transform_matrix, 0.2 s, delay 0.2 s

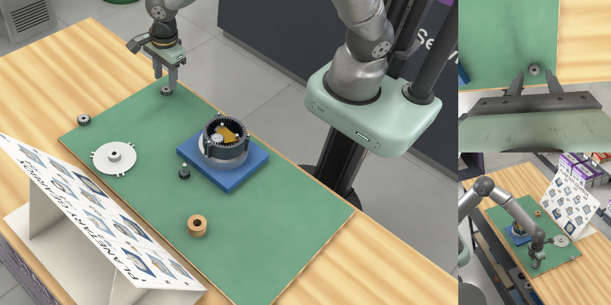R 421 -348 60, -1 0 -100, -1 -100 0, 46. Camera 1027 360 866, -51 -40 -76, -68 73 8
matrix: 1.000 -0.011 -0.005 0.421 -0.011 -1.000 0.000 -0.348 -0.005 0.000 -1.000 0.060; gripper: 0.046

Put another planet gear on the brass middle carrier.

matrix: 1.000 -0.011 -0.004 0.421 -0.011 -1.000 -0.001 -0.347 -0.004 0.001 -1.000 0.050
